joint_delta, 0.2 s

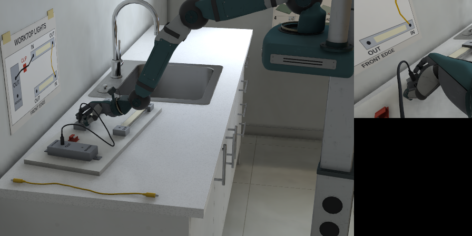R joints -6 96 58 -41 73, 786 116 41, 59 64 -48, 72 -69 -3, 18, tips 17 24 107, 17 71 108, 6 43 74. Torso joints 935. Base. Camera -142 1762 818, 30 -88 -38, -95 -32 0

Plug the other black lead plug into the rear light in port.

R501499504497504501t500499500i500501500m500501502 B500500500
